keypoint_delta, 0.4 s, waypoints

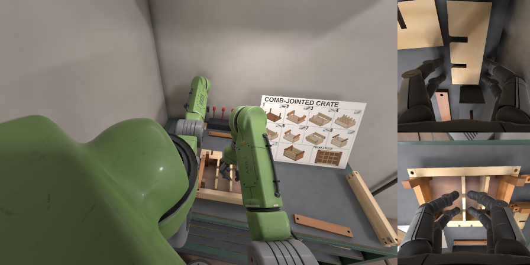R 127 520 317, -1 100 -1, -99 0 16, 14, tips 18 -16 146, 18 15 146, -18 16 146, -18 -15 147. L 8 622 705, 0 100 0, 19 0 98, 74, tips 18 45 147, 18 -45 146, -18 -45 147, -18 46 147. Base. Head 56 44. Camera 649, 0 70 72, 100 0 0

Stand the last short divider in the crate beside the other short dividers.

R500500501496501499505501498t500500500i500500500m500501500r500500500 L502501500495500490498500510t500495500i500505500m500505500r500495500 B500500500
